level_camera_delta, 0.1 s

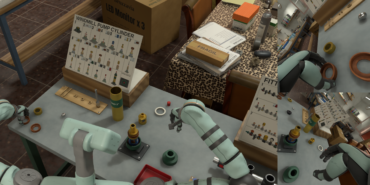R 137 973 823, 0 100 0, -26 0 97, 33, tips 13 17 104, 20 62 106, 5 62 105. L -598 1199 1064, 0 100 0, -10 0 -100, 44, tips 13 -11 105, 20 -68 105, 5 -68 105. Base. Camera 1214, -1 69 72, 100 1 0

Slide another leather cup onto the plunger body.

R500500500500500500501t500500500 L501489500500500500485t500489499i499505499m500506499 B500500500
